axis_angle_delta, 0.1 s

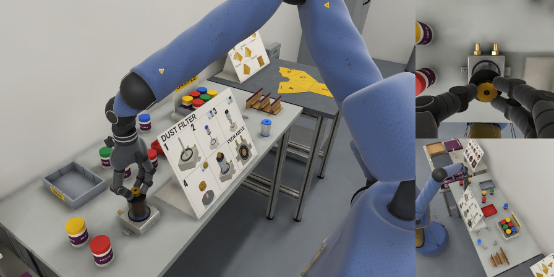R 652 150 138, -1 0 -100, 12 -99 0, 19, tips 0 -21 176, 15 21 177, -15 19 178. Base. Camera 46 486 774, 56 -60 -56, -72 -69 1

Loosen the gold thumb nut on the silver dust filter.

position: 0.0 -0.1 0.1; rotation: 0.00 0.00 1.00 26.0; gripper: 0.4; thumb: 0.0 1.6 -0.6; index: 0.0 -1.0 -0.3; middle: 0.0 -1.2 -0.4
base: 0.0 0.0 0.0
